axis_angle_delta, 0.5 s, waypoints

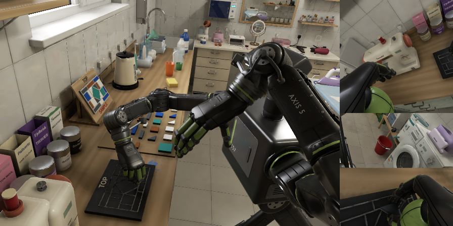R 444 -72 61, -1 0 -100, -45 89 0, 15, tips 15 31 124, 24 62 125, 6 60 125, -10 43 56, -22 42 51. L 315 185 384, 0 0 -100, -100 0 0, 96, tips 15 12 123, 21 -106 124, 4 -106 125, -13 -107 122, -28 -104 102. Base. Camera 507 635 725, -21 -85 -48, -98 19 7

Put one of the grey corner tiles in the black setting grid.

right position: 1.1 2.9 -1.6; rotation: 0.61 -0.77 -0.17 0.4; gripper: 0.1; thumb: 0.1 0.9 -0.3; index: -0.1 -0.5 -0.1; middle: 0.0 -0.4 -0.2; ring: 0.0 -0.1 0.0; little: 0.1 -0.1 0.1
left position: 0.0 0.0 0.0
base: 0.0 0.0 0.0
